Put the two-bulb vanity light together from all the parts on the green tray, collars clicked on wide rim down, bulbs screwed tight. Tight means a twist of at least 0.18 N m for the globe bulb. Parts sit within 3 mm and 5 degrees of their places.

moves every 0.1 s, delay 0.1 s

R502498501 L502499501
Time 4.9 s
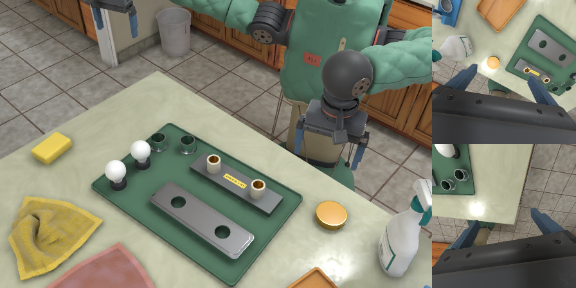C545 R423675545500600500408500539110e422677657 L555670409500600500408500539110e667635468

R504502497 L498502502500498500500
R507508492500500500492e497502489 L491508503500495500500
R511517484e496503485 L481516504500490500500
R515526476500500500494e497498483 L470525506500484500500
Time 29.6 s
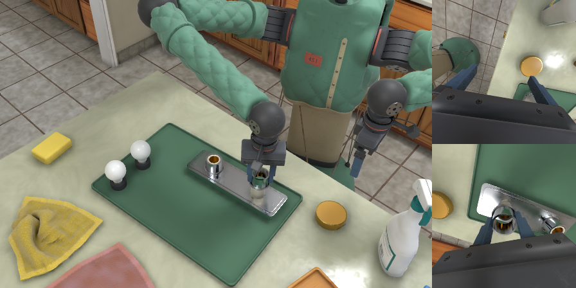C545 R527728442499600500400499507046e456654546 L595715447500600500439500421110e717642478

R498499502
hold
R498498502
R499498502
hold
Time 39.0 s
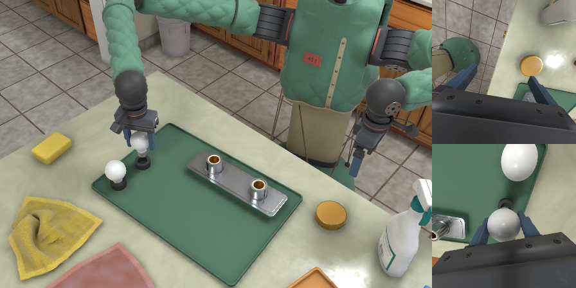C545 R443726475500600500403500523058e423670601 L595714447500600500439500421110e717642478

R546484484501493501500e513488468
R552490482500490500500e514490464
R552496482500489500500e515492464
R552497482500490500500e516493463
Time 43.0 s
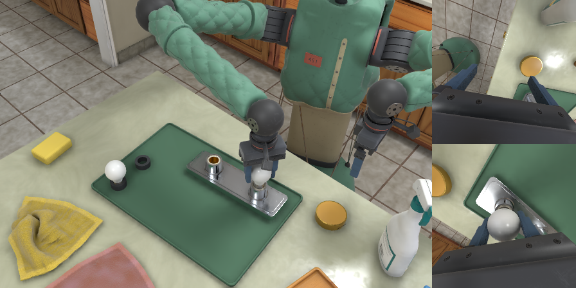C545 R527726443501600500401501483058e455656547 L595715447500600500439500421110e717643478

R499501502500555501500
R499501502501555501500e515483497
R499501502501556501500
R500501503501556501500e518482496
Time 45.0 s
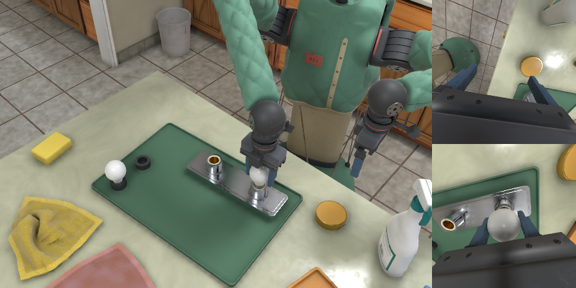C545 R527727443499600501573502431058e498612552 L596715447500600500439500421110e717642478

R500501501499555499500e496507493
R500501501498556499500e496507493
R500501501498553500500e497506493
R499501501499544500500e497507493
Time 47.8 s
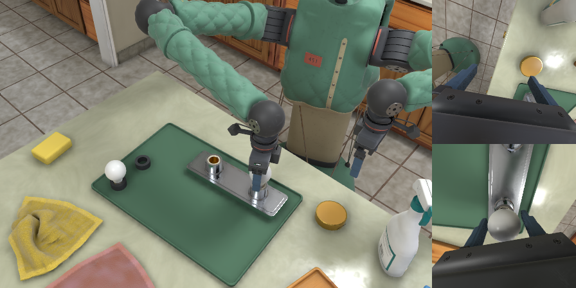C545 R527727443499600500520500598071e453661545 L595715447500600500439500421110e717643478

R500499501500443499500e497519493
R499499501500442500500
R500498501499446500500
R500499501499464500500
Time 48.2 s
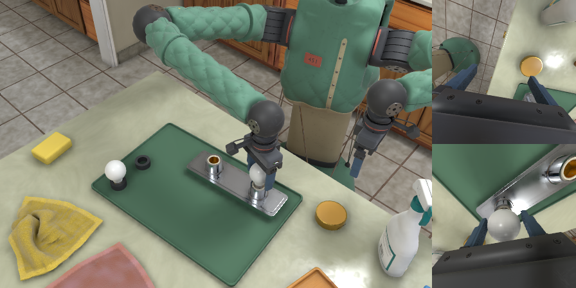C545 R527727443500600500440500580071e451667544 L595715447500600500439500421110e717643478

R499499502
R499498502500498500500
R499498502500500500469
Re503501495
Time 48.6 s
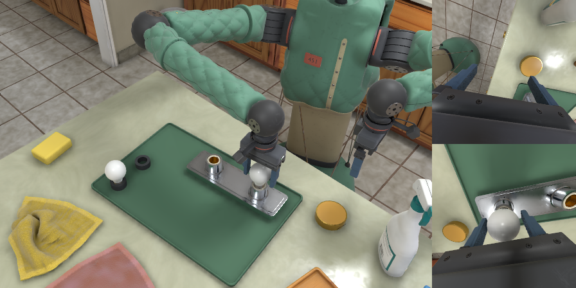C545 R527727443500600499418500557071e450671544 L595715447500600500439500421110e717643478

R500499501
hold
hold
hold
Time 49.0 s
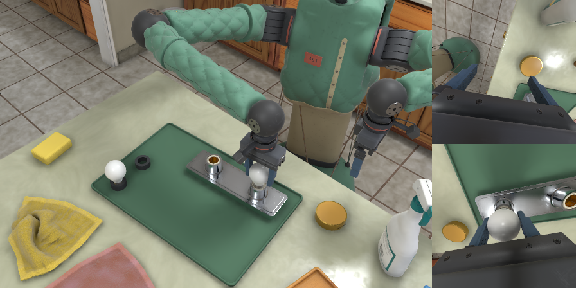C545 R527727443499600500418500557058e450670544 L595715447500600500439500421110e717642478

R500499501500522500500
R500500501500544500500e506493497
R500500502500553500500
R500500502500553500500e507490498
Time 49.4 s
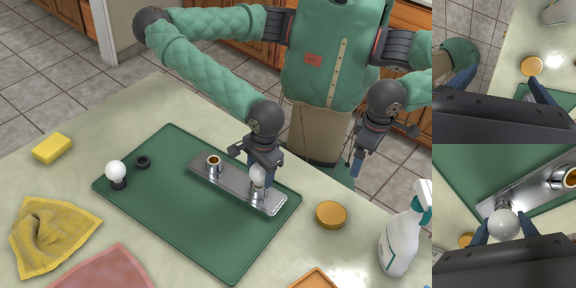C545 R527727443499600500447500585058e451668544 L595715447500600500439500421110e717642478

R500500501500554500500
R500500501500554500500e508489497
R500500501500554500500
R500500501500554500500e509487498
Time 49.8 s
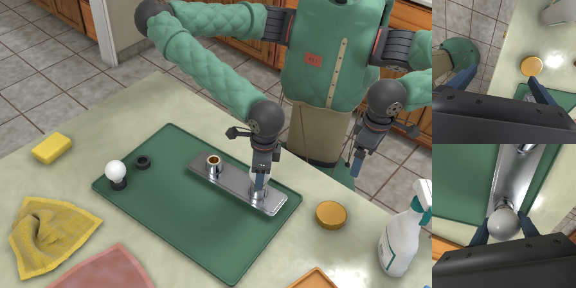C545 R527727443499600500523500597058e453662545 L595714447500600500439500421110e717643478

R500500501500554500500
R500500501500554500500e510487498
R500500501500555500500
R500500501500553500500e512486497
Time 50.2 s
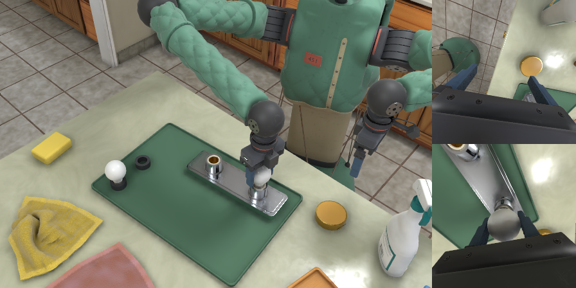C545 R527727443500600500586500551058e456654547 L595715447500600500439500421110e717643478

R500500501500553500500
R500500501500554500500e513486497
R500500501500554499500
R500500501500555500500e516484497
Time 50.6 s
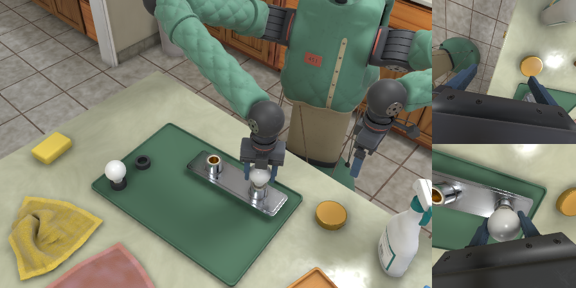C545 R527727443500600500597500476058e460646548 L595715447500600500439500421110e717643478

R500500501500554500500
R500500501500554499500e518483497
R500500501500553499500
R500500501500554500500
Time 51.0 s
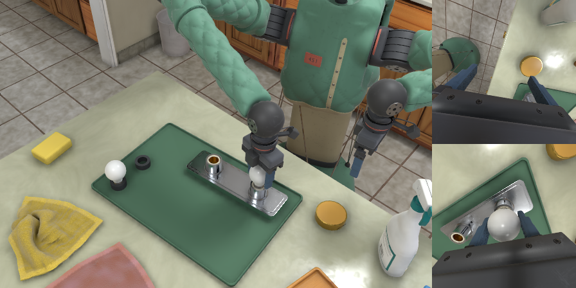C545 R527728443500600500551500414058e467637549 L595715447500600500439500421110e717643478

R500500501500555500500e523482496
R500500501500552500500
R499500501500542500500e510497494
R499500501500531500513e501505493
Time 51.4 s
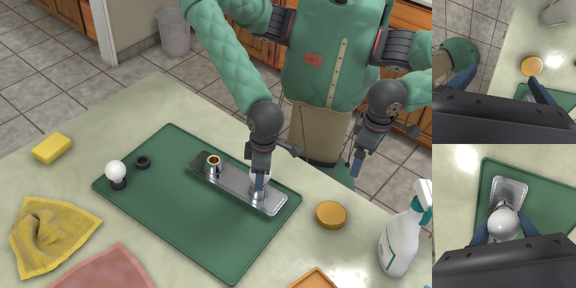C545 R527728443501600500477500403058e475628551 L595715447500600500439500421110e717643478

R499500502500517500500
hold
hold
R500497501500496500500
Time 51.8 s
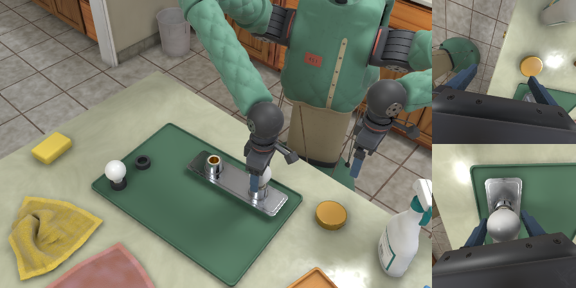C545 R527728443501600500457500410071e476627551 L595715447500600500439500421110e717642478

R499497501500477500500
R499498502500456500500
R498499502500444500500
R499499501500442500500
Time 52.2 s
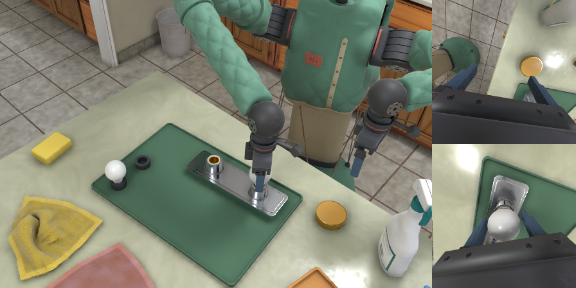C545 R527728443500600500498500400071e471631550 L595715447500600500439500421110e717642478

R500499501499444500500
R500499502499443500500e485528490
R500498502500444500500
R500498502500443500500e489526490
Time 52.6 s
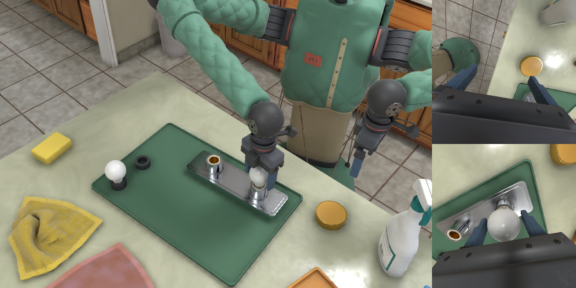C545 R527728443500600500572500431071e463642549 L595715447500600500439500421110e717642478

R499499501500442500500
R499499501500444500500
R499499501500444499500e492524491
R500499502500443499500
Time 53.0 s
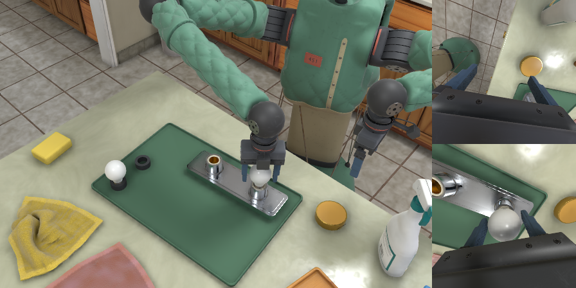C545 R527728443500600501600500509071e457652547 L595715447500600500439500421110e717642478

R500498502499443500500
R500499502500444500500e495522491
R499499501500444500500
R500499501500443500500e496520492
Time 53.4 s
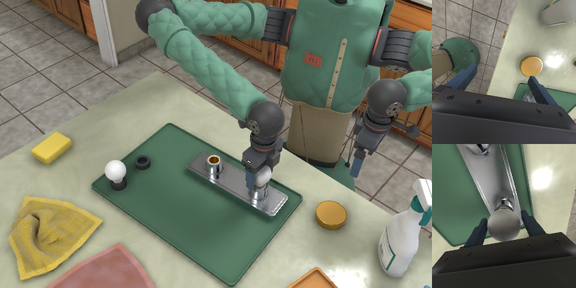C545 R527728443500600501561500579071e454659546 L595715447500600500439500421110e717643478

R499499501500442500500
R500499501500444500500e497519492
R500499501500444500500
R500498502500444500500e498519492
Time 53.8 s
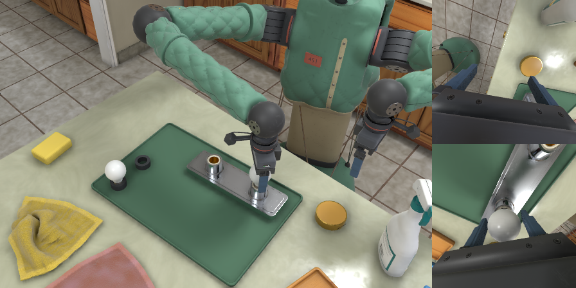C545 R527728443499600500482500598071e451666544 L595715447500600500439500421110e717643478

R499499502500443499500
R499499502500446499500e498517494
R499499501500467500500
R500498501500487500500
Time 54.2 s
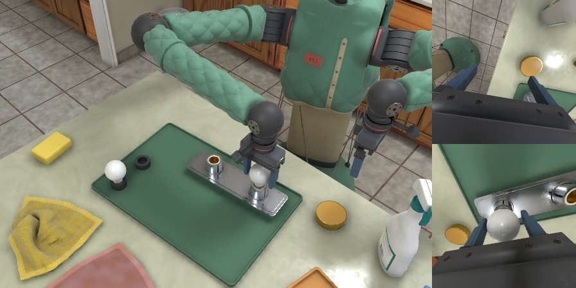C545 R527728443500600500418500557071e449673543 L595715447500600500439500421110e717643478

hold
R499499501499500500469
R499499501
R499499502500501500500
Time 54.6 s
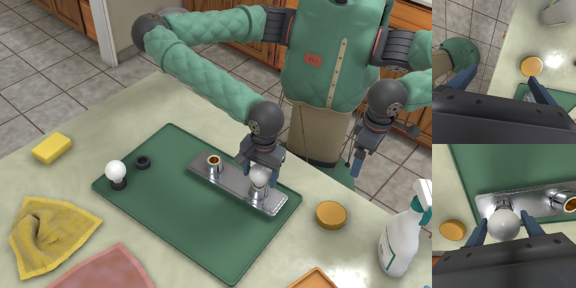C545 R527728443500600499415500553060e449673543 L595715447500600500439500421110e717643478

R500498502
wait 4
R500498502
hold
hold
R500498502500522500500
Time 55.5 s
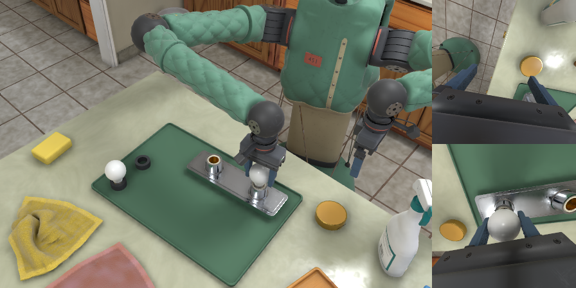C545 R527728443500600500416500554058e449673543 L595715447500600500439500421110e717642478

R500499502500544500500e505494497
R500499502500553500500
R500499501500555500500e507490497
R500499501500554500500
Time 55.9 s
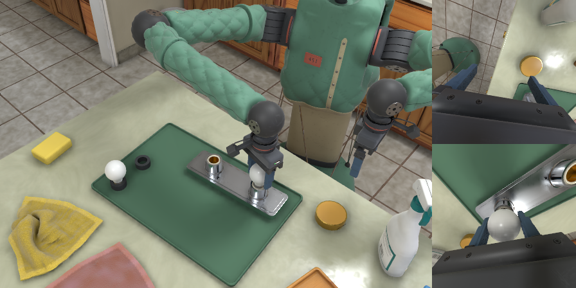C545 R527728443500600500452500588058e450670544 L595714447500600500439500421110e717642478

R500499501500555500500e508489497
R499499501500554500500
R499499501500554500500e508488498
R499499501500554500500
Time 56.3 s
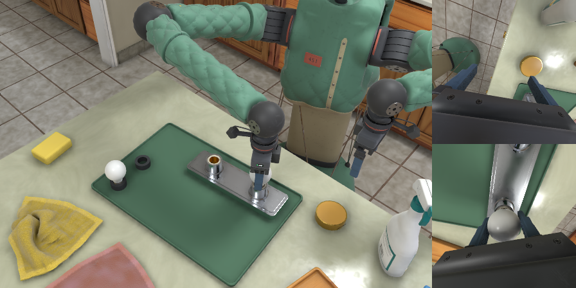C545 R527728443500600500530500596058e452664545 L595715447500600500439500421110e717643478

R500499501500554500500e510487497
R500499501500555500500
R500499501500554500500
R499499501500554500500e511487497
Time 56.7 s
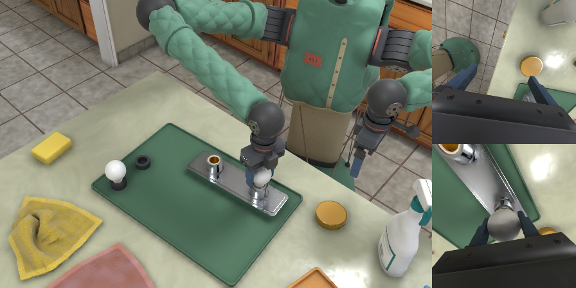C545 R527728443500600500589500545058e455656546 L595715447500600500439500421110e717643478

R499499501500554500500
R499499501500554500500e513485497
R500499501500554500500
R499499501500554500500e514484497
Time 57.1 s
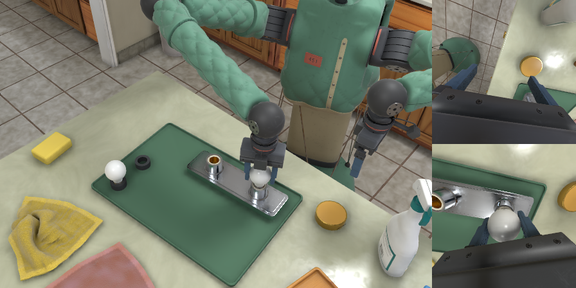C545 R527728443500600500595500468058e459649547 L595715447500600500439500421110e717643478

R499499501500555499500
R499499502500554499500
R500499502500555500500e518483498
R500499502500555500500
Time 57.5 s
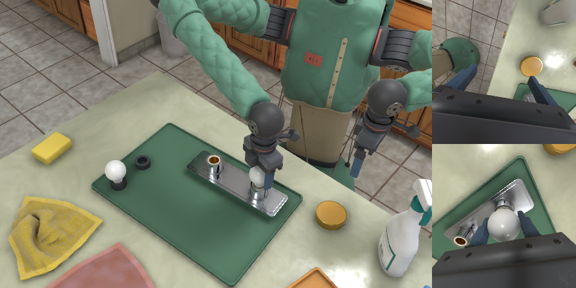C545 R527728443500600500544500410058e464640549 L595715447500600500439500421110e717642478

R500499502500553500500
R499499502500544500500e509497494
R499499502500531500513e502505493
R499499502500516500500
